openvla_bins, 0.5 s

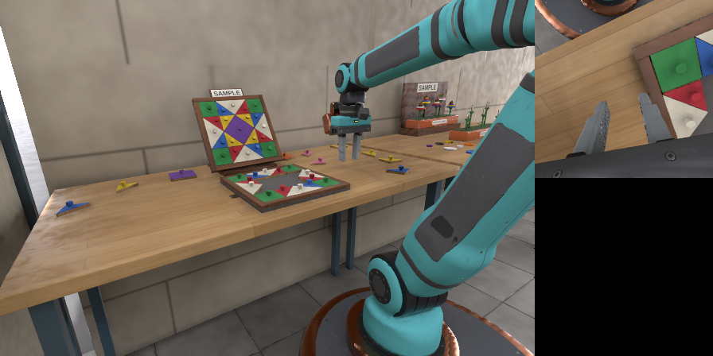R 248 -67 854, 3 96 29, -94 12 -31, 36. Camera 286, -4 -95 -29

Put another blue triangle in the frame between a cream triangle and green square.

208 115 159 131 172 141 83
